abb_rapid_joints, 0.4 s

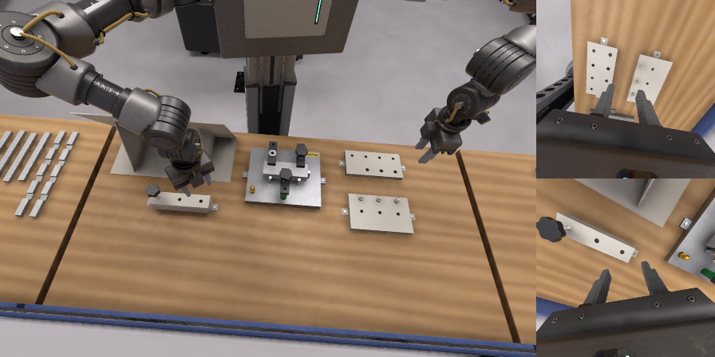R joints 100 38 -124 120 -62 -6 -40, 434 -276 148, 0 0 -100, -46 89 1, 54. L joints 108 54 -118 123 -74 2 56, 429 359 226, 0 0 -100, 98 -19 0, 38. Torso joints 876. Base. Camera 811 -139 857, -47 8 -88, 11 99 3
T_ROB_R: MoveAbsJ [99.5,38.2,-123.9,119.6,-61.8,-6.4,-40.0], vmax, fine, tool0;
T_ROB_R: g_MoveTo 54.1;
T_ROB_L: MoveAbsJ [108.5,53.9,-117.6,122.8,-73.7,2.5,55.9], vmax, fine, tool0;
T_ROB_L: g_MoveTo 37.7;
Set_torso [876.3];
Set_base [0.0,0.0,0.0];

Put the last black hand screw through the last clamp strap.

T_ROB_R: MoveAbsJ [99.8,50.9,-124.6,119.8,-63.4,-7.4,-93.7], vmax, fine, tool0;
T_ROB_L: MoveAbsJ [108.5,53.8,-117.5,122.8,-73.8,2.5,56.0], vmax, fine, tool0;
